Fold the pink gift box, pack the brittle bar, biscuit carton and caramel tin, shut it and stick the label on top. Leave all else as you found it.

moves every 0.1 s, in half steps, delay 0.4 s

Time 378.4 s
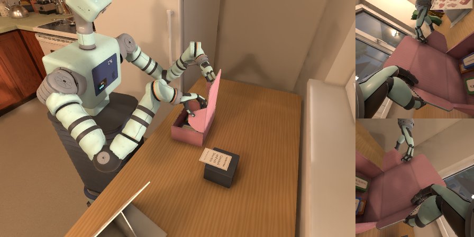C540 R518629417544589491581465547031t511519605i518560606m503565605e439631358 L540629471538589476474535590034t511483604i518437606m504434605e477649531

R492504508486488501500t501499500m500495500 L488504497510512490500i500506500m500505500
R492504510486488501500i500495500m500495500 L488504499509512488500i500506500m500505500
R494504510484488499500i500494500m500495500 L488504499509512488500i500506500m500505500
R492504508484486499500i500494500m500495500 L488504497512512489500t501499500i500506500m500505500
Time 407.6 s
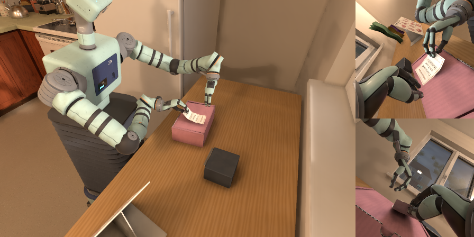C540 R507651445578562492558423472000t512535604i517543605m504546604e449637381 L535646455500600500518500598006t512470605i518451606m504451605e494629525

R506498510500520500500e496522542 L475522443
R504496508500514500500 L475528441
R498496502 L480532453
L487526473
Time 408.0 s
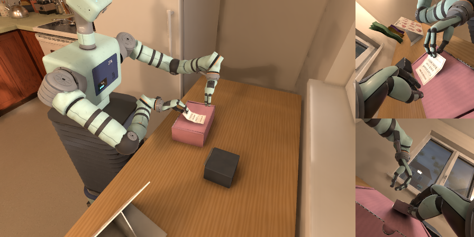C540 R508651446578562490557423470000t512535604i517543605m504546604e449639383 L534647453500600500518500598006t512470605i518451606m504451605e493630523

L496516492
L498514500
Rt504506498i500494498 L498512500
Rt501502499i500498499m500499499 L498506500
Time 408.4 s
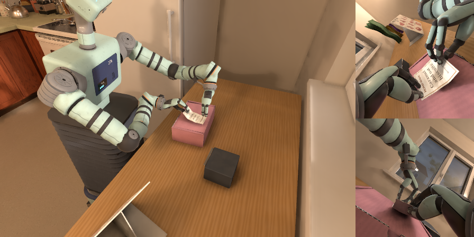C540 R508651446577562485555423467000t512535604i517543605m504546604e448641387 L530654443500600500518500598006t512470605i518451606m504451605e491634517

Rt500499500i500501500m500501500
Rt500499500m500502500
Rt500498500i500502500m500502500 Lt501500499
Rt500497500i500503500m500503500
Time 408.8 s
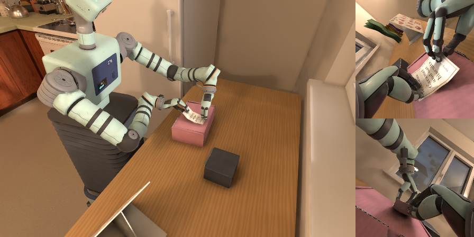C540 R508651446577562485555423467000t513535604i518543605m504546604e448640387 L530656443500600500518500598006t512470605i518452605m504451605e491635516

Rt500493500i500507500m500506500
Rt501489501i500510500m500507501 Li500498500
Rt501488501m500505501
Rt502490500
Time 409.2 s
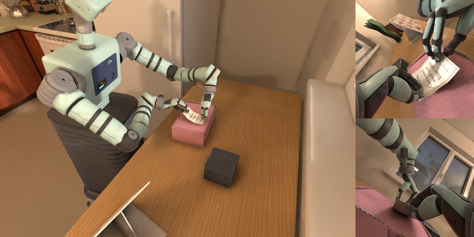C540 R508651446577562485555423467001t512533604i518545605m504549604e449640387 L530656442500600500518500598006t512470604i518452605m504452605e491635516

Rt502493500
Ri500501500 Lt500495499i500502500m500501500
Lt501490497i500506498m500503499
Lt501486495i500508497m500504498
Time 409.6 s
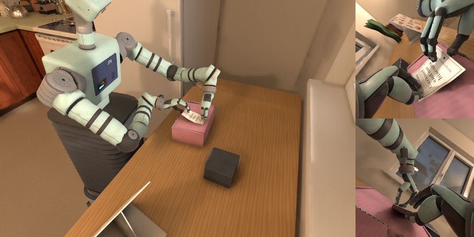C540 R508651446577562485555423467021t512522604i518554605m504555605e449640387 L530656442500600499518501598005t513470604i518452605m504452605e491635516

Rt500500501 Lt501490497m500503499
Rt500502501 Lt501496498i499503499m500501500
Lt501498500i499502500m500499501
R496498500t499503500 Lt501502501i500500501m500498501
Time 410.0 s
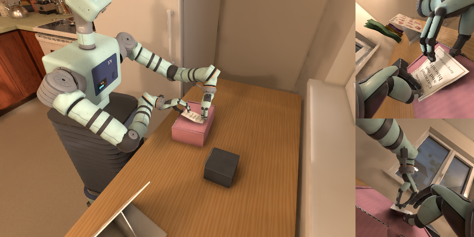C540 R508651446577562485555423467025t514518604i518555605m504555605e449640387 L530657442500600500518500598000t513464602i518456604m504454603e491635516

R486498503t499503500 Lt500502501i500499501
R476496505t499503499 Lt500502501i500498501m500497501
R470494505 Lt500503501i500497501
R472496503
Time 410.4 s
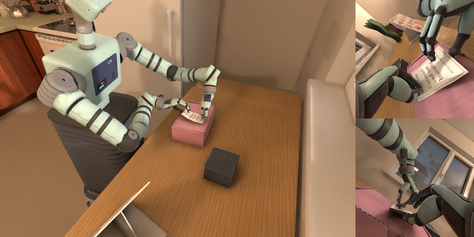C540 R508651446577562485555423467023t514520605i518555605m504555605e448641387 L530657442500600500518500598000t513464603i517456604m504455604e491635516

R474496503 Lt500503501i500497501
R472498507 Lt500504501
R455504516496496504500
R439514525494490508500
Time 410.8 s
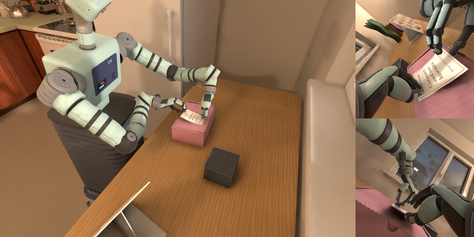C540 R503651447577562485555423467020t513523604i518555605m504555605e446644388 L530657443500600500518500598000t513465603i517455604m504453604e491635516

R449526520491484512500
R469538513487478517500 Li500496501
R492548504487474521500
R510552496487474521500
